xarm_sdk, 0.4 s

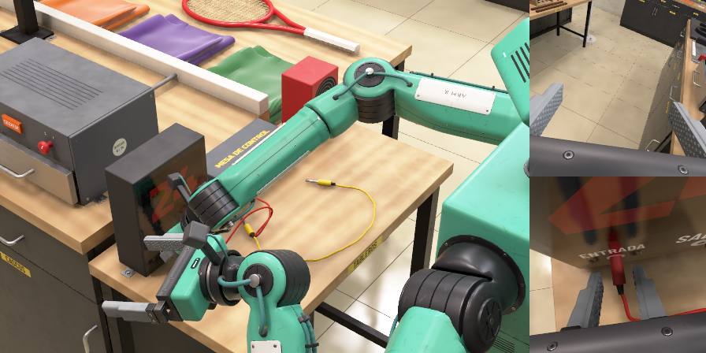R 695 178 904, 57 1 -82, 0 -100 -1, 32. L 408 514 1260, 92 27 -29, 31 -95 9, 110. Base. Camera -247 1037 2040, 50 -62 -60, -78 -62 -2
right.set_servo_cartesian([695.0, 178.2, 904.3, -179.5, -34.6, -0.3])
right.set_gripper_position(245)
left.set_servo_cartesian([407.7, 513.9, 1259.6, 163.0, -72.1, 34.2])
left.set_gripper_position(850)
base.move(0.0, 0.0, 0.0)

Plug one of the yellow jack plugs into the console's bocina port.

right.set_servo_cartesian([649.2, 138.2, 952.9, -179.6, -34.8, 1.3])
left.set_servo_cartesian([406.9, 513.6, 1259.9, 162.9, -72.1, 34.3])
base.move(0.1, 0.0, 0.0)
